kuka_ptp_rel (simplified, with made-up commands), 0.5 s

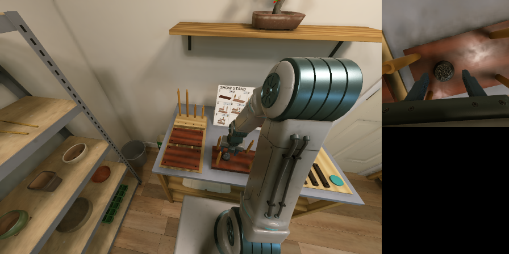R joints -6 18 -5 136 0 20 12, 429 9 93, 12 -2 -99, -18 -98 0, 64. Torso joints 529. Base. Camera 3 163 721, 68 10 -73, 15 -99 0

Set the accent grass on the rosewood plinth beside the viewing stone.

PTP_REL {A1 13.18, A2 -1.00, A3 -4.38, A4 -7.92, A5 0.61, A6 15.01, A7 -13.33}
GRIP(53.7)
